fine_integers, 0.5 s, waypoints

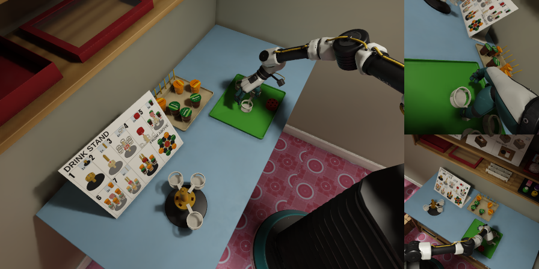R 199 -706 873, 0 0 -100, 100 5 0, 76, tips 15 1 124, 24 92 126, 6 92 125, -10 40 66, -21 39 60. Base. Camera 610 -32 1745, -14 -52 -84, -97 26 0
19921,-70644,87291,-21603,-22747,-37,7551,1483,140,12434,2378,9213,12557,589,9168,12517,-1007,4031,6601,-2112,3912,5965,0,0,0

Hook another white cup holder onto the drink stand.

19472,-70505,84614,-21609,-22741,-42,5897,1496,1045,12435,2374,8462,12555,585,8239,12518,-1009,4030,6644,-2080,3918,5974,-10,1,-2
